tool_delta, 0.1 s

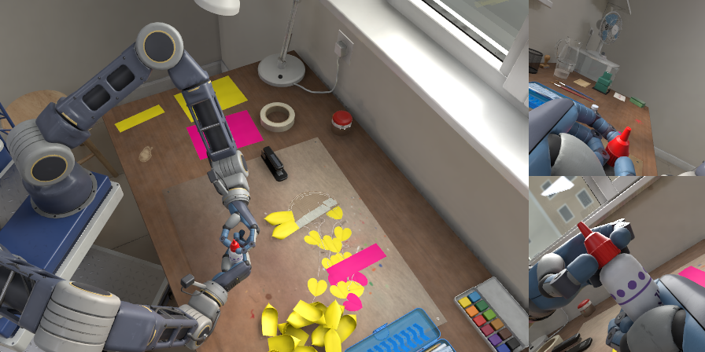R -67 938 524, -7 3 100, 99 -9 7, 0, tips 11 47 94, 17 31 64, 5 29 63, -7 24 57. L -70 879 470, -42 23 -88, -89 8 45, 3, tips 13 -27 89, 15 -53 95, 6 -31 62, -8 -35 48. Camera 1794, 0 79 61, 100 0 0

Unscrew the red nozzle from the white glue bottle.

R500504500490499499500t503517490i499498494m500500494r500501497 L499498501513501496497t502489495i503515489m499501504r500500500
